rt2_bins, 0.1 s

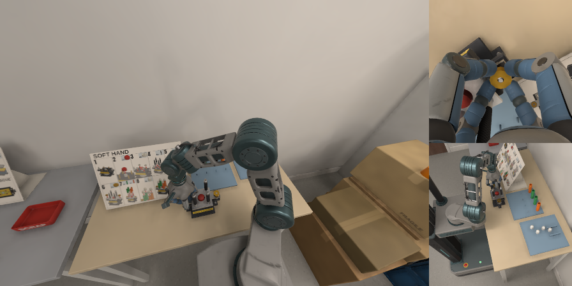R 363 230 108, 0 0 -100, 97 22 0, 23, tips 0 -20 157, 20 0 157, 0 22 157, -22 0 157. Base. Camera 22 149 748, 74 -13 -67, -17 -99 0

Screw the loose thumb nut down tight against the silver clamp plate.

0 128 128 128 128 128 110 244 128 130 126 125 128 124 128 126 124 131 128 124 128 128 128
